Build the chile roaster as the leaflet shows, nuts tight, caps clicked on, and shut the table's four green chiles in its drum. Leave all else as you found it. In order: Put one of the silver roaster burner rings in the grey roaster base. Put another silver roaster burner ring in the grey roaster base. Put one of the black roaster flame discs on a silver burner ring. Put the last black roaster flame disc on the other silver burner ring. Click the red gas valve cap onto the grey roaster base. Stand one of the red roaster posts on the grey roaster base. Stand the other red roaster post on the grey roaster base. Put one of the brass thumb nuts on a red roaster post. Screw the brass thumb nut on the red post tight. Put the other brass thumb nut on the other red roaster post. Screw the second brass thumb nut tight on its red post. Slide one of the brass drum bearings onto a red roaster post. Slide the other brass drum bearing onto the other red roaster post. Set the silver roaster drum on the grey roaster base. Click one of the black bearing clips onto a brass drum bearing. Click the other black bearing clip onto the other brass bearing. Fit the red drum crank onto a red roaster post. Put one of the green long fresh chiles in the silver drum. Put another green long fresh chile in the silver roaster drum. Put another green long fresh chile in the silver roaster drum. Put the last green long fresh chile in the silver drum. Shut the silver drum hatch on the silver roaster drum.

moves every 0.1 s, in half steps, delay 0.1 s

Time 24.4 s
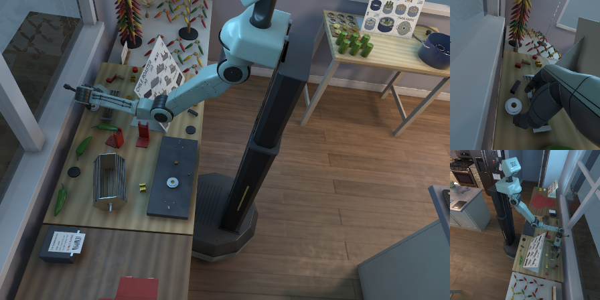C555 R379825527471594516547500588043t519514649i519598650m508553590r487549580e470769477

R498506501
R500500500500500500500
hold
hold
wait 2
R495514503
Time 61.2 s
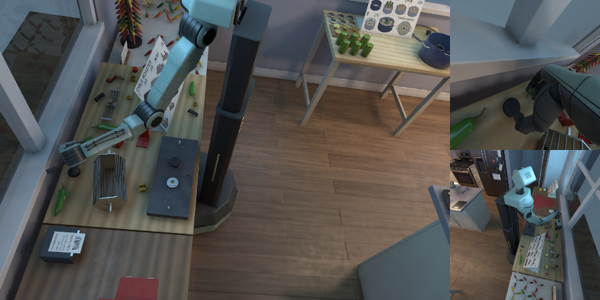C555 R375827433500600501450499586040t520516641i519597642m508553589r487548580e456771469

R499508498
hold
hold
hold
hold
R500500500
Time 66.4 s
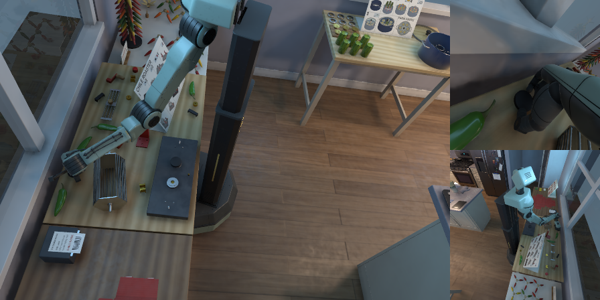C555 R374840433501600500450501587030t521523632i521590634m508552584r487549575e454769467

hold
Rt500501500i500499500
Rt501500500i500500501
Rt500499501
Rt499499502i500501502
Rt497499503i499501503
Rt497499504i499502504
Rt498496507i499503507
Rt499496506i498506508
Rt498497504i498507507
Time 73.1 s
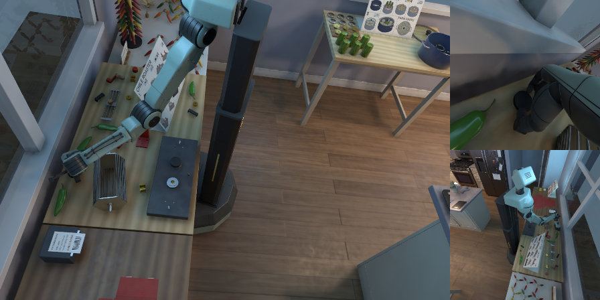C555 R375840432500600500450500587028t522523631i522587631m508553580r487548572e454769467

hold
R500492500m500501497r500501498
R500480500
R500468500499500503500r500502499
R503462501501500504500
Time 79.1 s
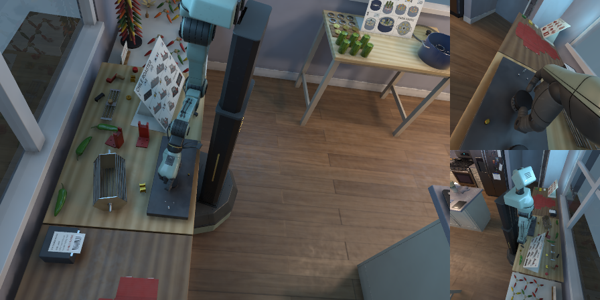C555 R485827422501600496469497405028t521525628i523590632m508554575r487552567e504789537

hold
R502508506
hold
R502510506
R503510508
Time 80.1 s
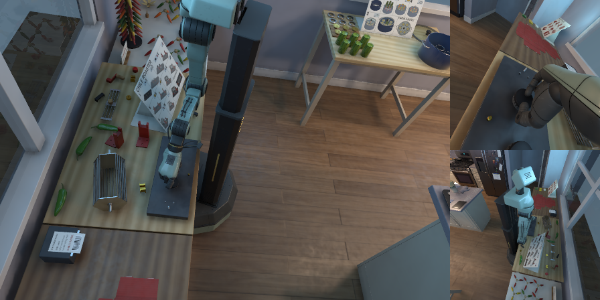C555 R486828423501600497469497405007t523537626i525572626m508554575r487552567e505789538

Rt501506499i501494500
Rt501507499i501494500
Rt500507499i501494499
Rt500507499i501493499
Rt500507499i501494499
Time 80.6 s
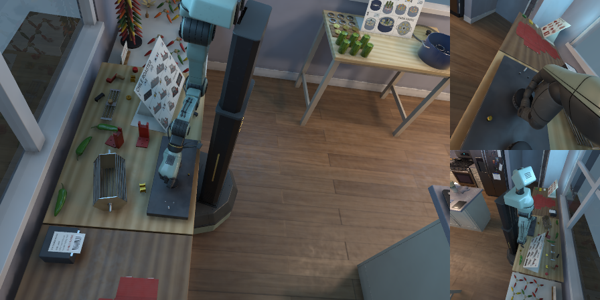C555 R486829423501600497469497405000t524546624i526564626m508554575r487552567e505789538

Rt499496504i499504505m500499514r500497513
Rt499500503i499501504
Rt499502503i499500503
hold
Rt499500500
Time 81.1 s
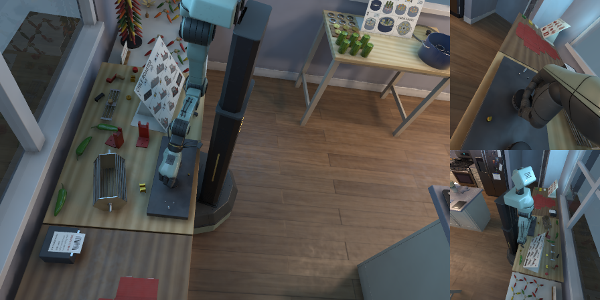C555 R486828423501600496469497405000t523547628i525563630m508553589r487548579e505789538

Rt501505497i501494497m500500498r500500498
R498502501t501506497m500500497r500500497
R498490501t501499499i500502499m500500498r500500498
R500478500t500489501i498513501m500500501r500500501
R500472500t500484503i498518501m500500502r500500502
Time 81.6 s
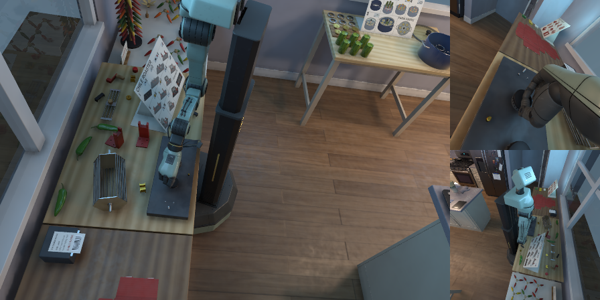C555 R486827423501600497469497405000t523548628i525563630m508553587r487549577e505789538

R500478500t499486503m500500502r500500502
R500486500t500492501i499507500
Rt500498498m500500501
hold
Rt500500499
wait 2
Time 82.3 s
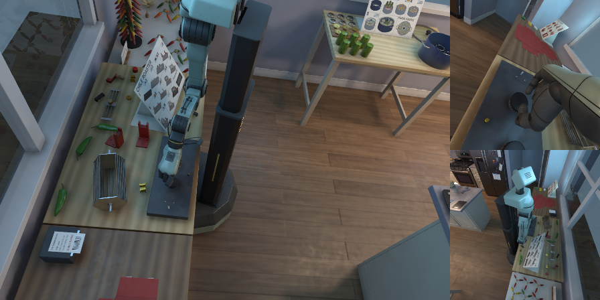C555 R486822423501600497469497405016t522532628i523581630m508553589r487549580e504789537

hold
R500488500
R500478500
R500484500
hold
hold
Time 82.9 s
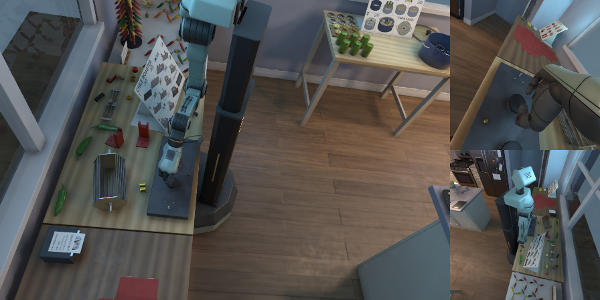C555 R486819423501600497469497405016t522532628i523581630m508553589r487549580e504789536

hold
Rt500497505i500505507m500500505
Rt500485515i501518517m499505526
Rt501472520i504534519m498533551
Rt501466514i505535510m498560551
Rt499471504i506519502m499559530
Rt497484498i505509498m503541507
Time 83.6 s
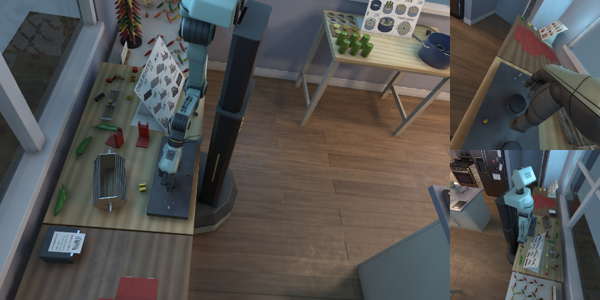C555 R486819423501600497469497405092t523498650i527620650m505597648r487549580e504789536

Rt497493498m503519500
hold
hold
R500486500t500501501i500500499m500498500
R500474500t500505501i500496500m500494500
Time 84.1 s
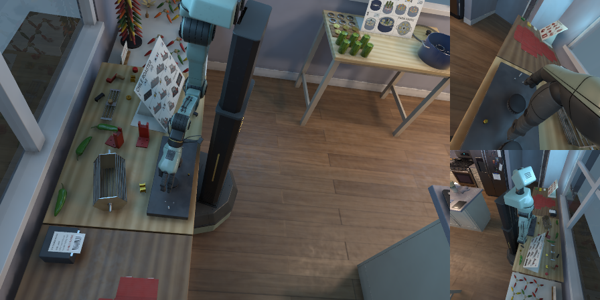C555 R486819423501600497469497405115t520487648i531622650m509625650r487549580e504789536

R500470500t500508501i500494499m500491500
R500476500t500511501i500494498m500490500
R500486500t500509501m500489500
Rt500507499i500495499m500489500
Rt499505499i501493500m500489500
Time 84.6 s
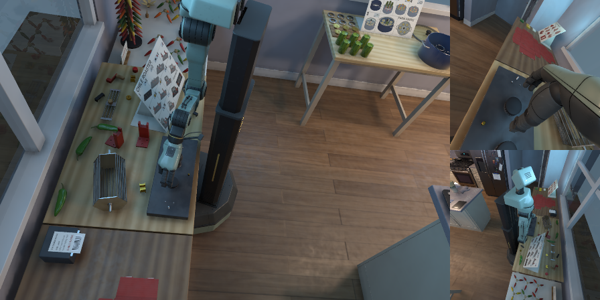C555 R486813423501600496469497405092t520500650i530611650m508611650r487549580e504790533

Rt499508499i501491500m500489500
Rt500509500i500490500m500489500
Rt500510500i500489500m500489500
R500496500t500510500i500489500m500495500
R500484500t500510500i500495500m500495500e499486498
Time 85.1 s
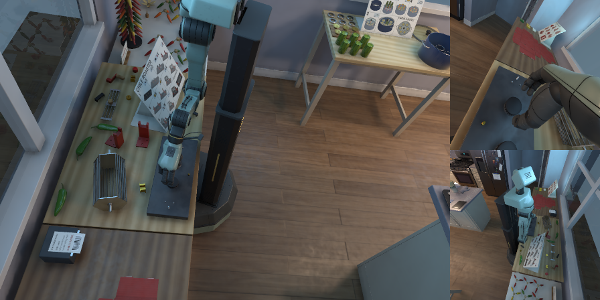C555 R486813423501600497469497405066t520511649i531598650m508595650r487549580e504790533

R500470500t500509500i500495500m500496500e500470500
R502460499t500501500i500498500e500460500
R500452500t501508499i499493500m500493499r500500497e499460496
R500450500t500501500i500499500m500499500r500500501e499460496
R500458500t500504500i500498500m500499500r500500501e499460498
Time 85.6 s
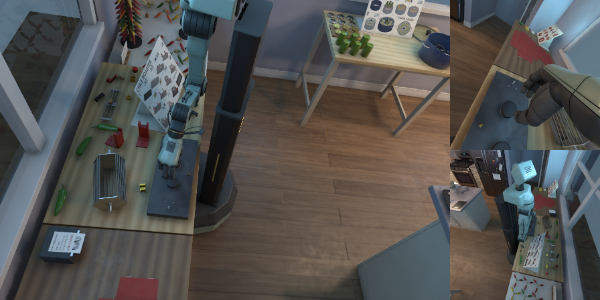C555 R486803423501600496469497405044t520524649i530587650m508586649r487549578e504782533

R500462500t500499500i500502500m500503500e500460500
R500462500i500501500m500502500e500460500
R500460500t500499500e500460500
R500458500e500460500
R500460500e500460500
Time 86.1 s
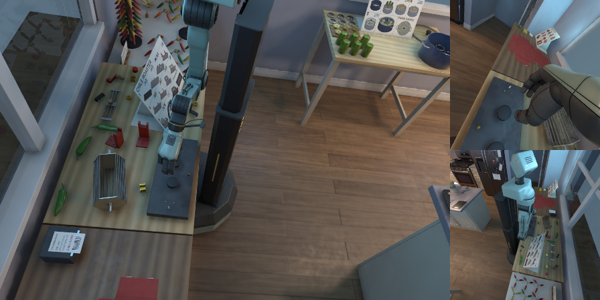C555 R486791423501600497469497405046t520524649i531589650m508589650r487549580e504771532

R500460500e500460500
R500462500e501460502
R500462500e501458502
R500470500e502458506
R500482500e502470506
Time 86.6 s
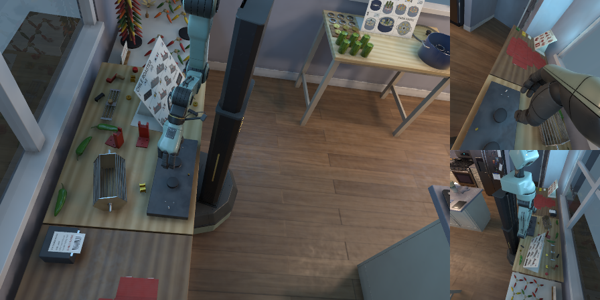C555 R486780423501600497469497405046t520523649i531589650m508589650r487549580e504760532

hold
hold
hold
hold
hold
B500500507
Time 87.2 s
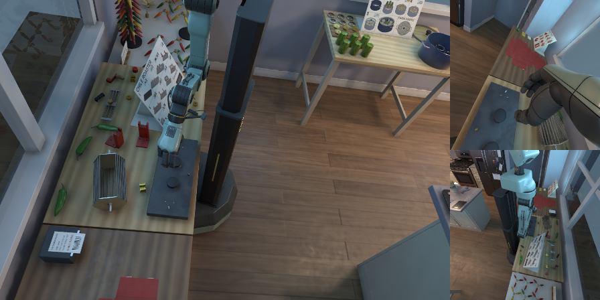C555 R486779423501600497469497405046t520523649i531589650m508589650r487549580e504756533

B500500520
B500500534
B500500545
R502500499 B500500551
B500500552
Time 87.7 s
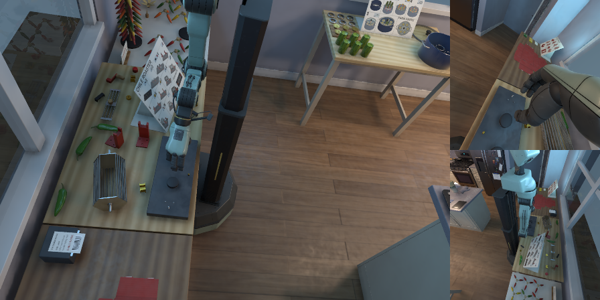C555 R495779419502600497480497402046t520523649i531589650m508589650r487549580e501756531

B500500548
B500500539
B500500527
B500500512
R498500501
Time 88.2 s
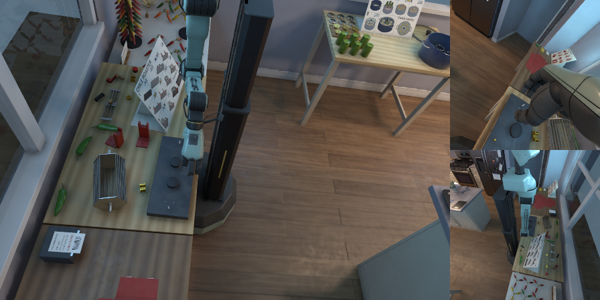C555 R509779417502600497494497400046t520523649i531589650m508589650r487549580e498756528

hold
hold
hold
R483496499502508499500
R463492502504518499500
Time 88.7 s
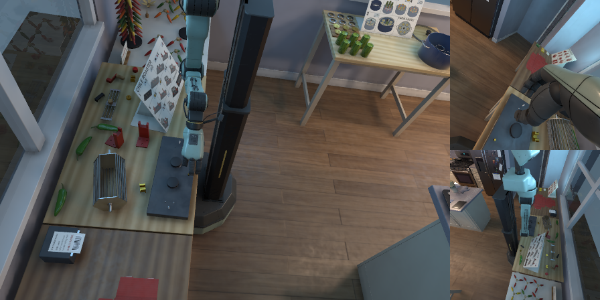C555 R508779417502600497494497400046t520523649i531589650m508589650r487549580e498756528

R437486507506532498500
R414482514508542497500
R395482527509552497500
R383486542509560497500
R384490552509560497500
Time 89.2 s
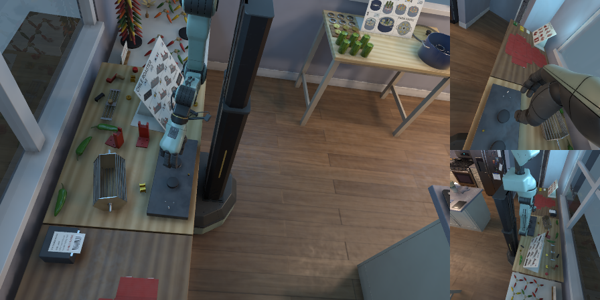C555 R486775422506600502457504410046t520524649i531589650m508589650r487549580e501757526

R388494561509560497500
R392496568509558497500
R398500572508556497500
R405504574506554498500
R408506577506552498500
